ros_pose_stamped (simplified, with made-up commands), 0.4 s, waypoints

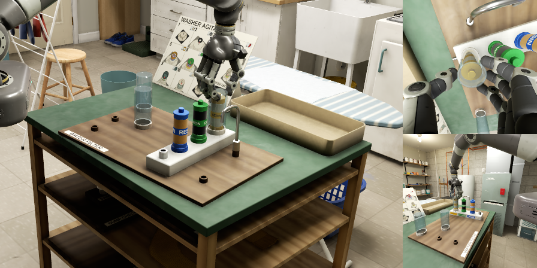R 709 187 191, -2 -2 -100, -94 -33 3, 52, tips 0 -35 176, 30 28 177, 0 41 179, -30 26 177. Base. Camera 280 -1326 754, 22 88 -41, 97 -22 5
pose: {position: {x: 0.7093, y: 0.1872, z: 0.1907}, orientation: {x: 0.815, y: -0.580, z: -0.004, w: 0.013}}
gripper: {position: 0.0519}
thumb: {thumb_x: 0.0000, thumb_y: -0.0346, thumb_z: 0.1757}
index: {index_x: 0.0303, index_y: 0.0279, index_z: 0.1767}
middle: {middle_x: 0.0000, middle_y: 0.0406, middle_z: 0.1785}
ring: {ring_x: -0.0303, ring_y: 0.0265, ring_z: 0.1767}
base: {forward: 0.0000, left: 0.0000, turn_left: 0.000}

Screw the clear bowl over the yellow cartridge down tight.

pose: {position: {x: 0.7103, y: 0.1838, z: 0.1904}, orientation: {x: 0.601, y: -0.799, z: -0.008, w: 0.013}}
gripper: {position: 0.0371}
thumb: {thumb_x: 0.0000, thumb_y: -0.0175, thumb_z: 0.1708}
index: {index_x: 0.0303, index_y: 0.0238, index_z: 0.1758}
middle: {middle_x: 0.0000, middle_y: 0.0206, middle_z: 0.1743}
ring: {ring_x: -0.0303, ring_y: 0.0247, ring_z: 0.1760}
